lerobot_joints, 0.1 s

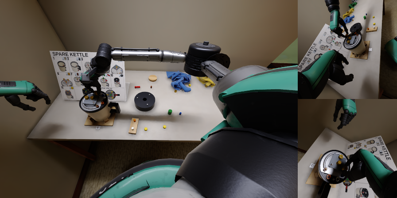R joints 80 36 -83 97 68 -55 18, 525 -15 183, 0 0 -100, 70 71 0, 5, tips 15 31 124, 16 58 126, 7 45 63, -10 43 56, -22 42 51. L joints 68 46 -58 76 101 -78 -58, 545 202 197, 1 0 -100, -16 99 0, 22, tips 15 -21 124, 15 -73 125, 6 -43 74, -10 -40 66, -21 -39 60. Torso joints 316. Base. Head -32 48. Camera 91 -42 567, 52 -35 -77, -53 -85 3
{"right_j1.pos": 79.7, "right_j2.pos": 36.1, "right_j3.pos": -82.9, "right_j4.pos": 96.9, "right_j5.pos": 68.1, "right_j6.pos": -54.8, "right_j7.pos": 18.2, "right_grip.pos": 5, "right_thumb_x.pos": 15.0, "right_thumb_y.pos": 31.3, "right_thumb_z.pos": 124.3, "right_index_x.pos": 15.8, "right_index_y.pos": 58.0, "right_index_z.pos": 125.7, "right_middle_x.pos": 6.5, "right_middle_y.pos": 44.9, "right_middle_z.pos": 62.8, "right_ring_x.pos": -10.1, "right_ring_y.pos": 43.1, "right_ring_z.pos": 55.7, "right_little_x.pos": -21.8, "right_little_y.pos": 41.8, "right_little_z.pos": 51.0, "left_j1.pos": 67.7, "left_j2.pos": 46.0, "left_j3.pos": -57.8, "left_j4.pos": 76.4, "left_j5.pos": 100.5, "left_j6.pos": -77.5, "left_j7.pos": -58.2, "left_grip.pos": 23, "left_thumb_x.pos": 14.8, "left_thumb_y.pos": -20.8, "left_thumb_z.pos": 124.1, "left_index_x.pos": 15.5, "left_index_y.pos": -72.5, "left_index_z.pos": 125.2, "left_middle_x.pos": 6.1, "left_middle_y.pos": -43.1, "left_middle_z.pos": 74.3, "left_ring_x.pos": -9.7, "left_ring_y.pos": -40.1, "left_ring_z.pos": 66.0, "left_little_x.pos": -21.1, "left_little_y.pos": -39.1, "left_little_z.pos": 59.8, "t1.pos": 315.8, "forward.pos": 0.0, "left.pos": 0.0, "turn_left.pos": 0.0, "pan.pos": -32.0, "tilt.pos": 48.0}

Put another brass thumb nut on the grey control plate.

{"right_j1.pos": 79.2, "right_j2.pos": 36.0, "right_j3.pos": -83.1, "right_j4.pos": 96.7, "right_j5.pos": 67.7, "right_j6.pos": -54.3, "right_j7.pos": 18.2, "right_grip.pos": 0, "right_thumb_x.pos": 18.0, "right_thumb_y.pos": 42.3, "right_thumb_z.pos": 121.3, "right_index_x.pos": 17.3, "right_index_y.pos": 47.2, "right_index_z.pos": 122.4, "right_middle_x.pos": 6.5, "right_middle_y.pos": 44.3, "right_middle_z.pos": 63.0, "right_ring_x.pos": -10.4, "right_ring_y.pos": 42.6, "right_ring_z.pos": 55.8, "right_little_x.pos": -21.3, "right_little_y.pos": 41.8, "right_little_z.pos": 51.0, "left_j1.pos": 67.7, "left_j2.pos": 46.0, "left_j3.pos": -57.8, "left_j4.pos": 76.4, "left_j5.pos": 100.5, "left_j6.pos": -77.5, "left_j7.pos": -58.1, "left_grip.pos": 23, "left_thumb_x.pos": 14.6, "left_thumb_y.pos": -20.9, "left_thumb_z.pos": 124.1, "left_index_x.pos": 15.4, "left_index_y.pos": -71.4, "left_index_z.pos": 125.6, "left_middle_x.pos": 6.1, "left_middle_y.pos": -43.3, "left_middle_z.pos": 74.2, "left_ring_x.pos": -9.8, "left_ring_y.pos": -40.1, "left_ring_z.pos": 65.1, "left_little_x.pos": -21.5, "left_little_y.pos": -39.7, "left_little_z.pos": 59.3, "t1.pos": 315.8, "forward.pos": 0.1, "left.pos": 0.1, "turn_left.pos": 0.0, "pan.pos": -32.0, "tilt.pos": 48.0}
